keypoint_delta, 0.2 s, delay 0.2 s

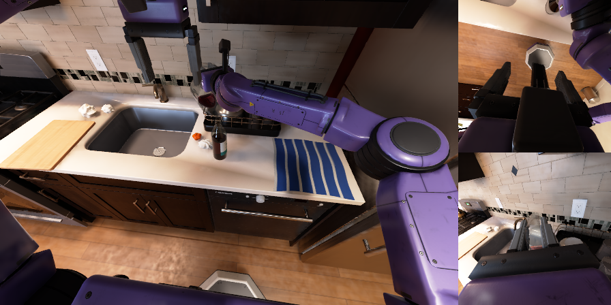R -79 232 574, -44 8 89, 90 -1 44, 26. L -118 154 349, 0 100 0, 99 0 -12, 94. Camera 1505, 0 75 66, 100 0 0

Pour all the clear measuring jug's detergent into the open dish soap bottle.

R508506483523468512476469489 L500500500
